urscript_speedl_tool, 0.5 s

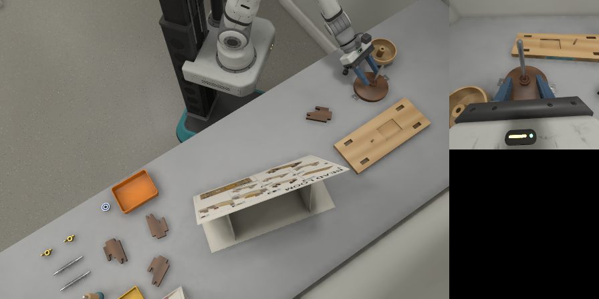R 448 1162 737, 58 57 -58, -71 0 -71, 50. Camera 2078, -5 93 38, 100 6 0

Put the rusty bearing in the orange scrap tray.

speedl(in_tool([0.001, 0.002, 0.034, 0.00, -0.01, 0.00]), a=5)
rq_move(138)
